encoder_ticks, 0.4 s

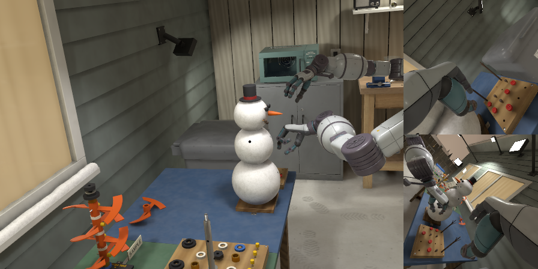R joints 50 67 -30 100 116 -45 -63, 718 -344 356, 46 32 -83, 33 80 49, 78, tips 21 9 153, 30 107 154, 6 107 154. L joints 73 27 -83 106 -3 -71 63, 744 -63 176, 52 11 -84, -81 37 -45, 10, tips 21 -36 153, 23 -80 155, 9 -54 93. Torso joints 535. Base. Camera 484 1828 914, 31 -90 -32, -95 -30 -10
2622,2807,1706,3186,3372,1537,1331,78,21,9,153,30,107,154,6,107,154,2881,2358,1099,3254,2009,1245,2766,10,21,-36,153,23,-80,155,9,-54,93,535,0,0,2048

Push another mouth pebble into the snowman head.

2622,2807,1707,3186,3373,1537,1330,78,21,8,153,30,107,154,6,106,154,2942,2273,1088,3049,2293,1342,2606,10,22,-36,153,23,-79,155,9,-54,93,535,0,0,2048
